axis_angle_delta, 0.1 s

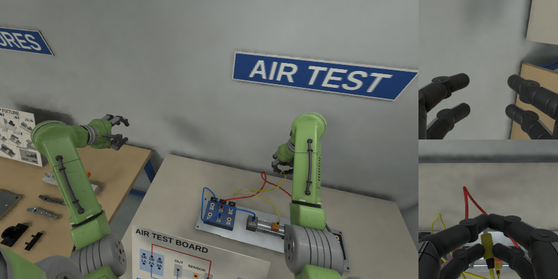R 532 -271 260, 14 -3 -99, -20 -98 0, 0, tips 18 -4 145, 18 5 145, -18 11 146, -18 -11 145. L 592 348 378, 75 -14 -64, -63 11 -77, 40, tips 18 28 146, 18 -28 146, -18 -28 147, -18 28 147. Base. Camera 114 5 864, 68 2 -74, 3 -100 0

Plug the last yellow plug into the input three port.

right position: -0.1 -0.2 0.0; rotation: 0.98 -0.17 0.11 0.1; thumb: 0.0 2.2 -1.4; index: 0.0 -3.2 -2.2; middle: 0.0 -3.5 -2.2; ring: 0.0 3.5 -2.1
left position: -0.1 -0.2 0.1; rotation: 0.90 -0.42 0.12 0.1; gripper: 3.9; thumb: 0.0 0.0 0.0; index: 0.0 0.0 0.0; middle: 0.0 0.0 0.0; ring: 0.0 0.0 0.0
base: 0.0 0.0 0.0
